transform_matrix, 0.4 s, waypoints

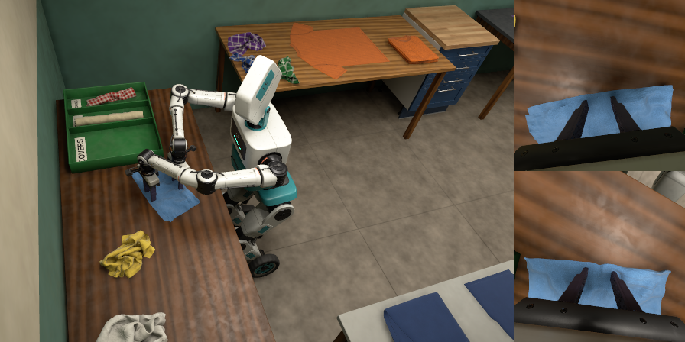R 430 -29 14, 6 2 -100, -28 96 0, 54. L 570 9 14, 0 0 -100, 29 -96 0, 54. Base. Camera 686 1254 1606, -31 -59 -74, -93 34 12
right matrix: -0.958 -0.279 0.061 0.430 -0.278 0.960 0.018 -0.029 -0.064 0.000 -0.998 0.014; gripper: 0.054
left matrix: 0.958 0.287 0.005 0.570 0.287 -0.958 0.003 0.009 0.005 -0.002 -1.000 0.014; gripper: 0.054
base: 0.000 0.000 0.000

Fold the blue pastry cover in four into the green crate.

right matrix: -0.958 -0.279 0.061 0.430 -0.279 0.960 0.018 -0.029 -0.063 0.000 -0.998 0.010; gripper: 0.049
left matrix: 0.958 0.287 0.001 0.570 0.287 -0.958 0.003 0.009 0.002 -0.003 -1.000 0.011; gripper: 0.049
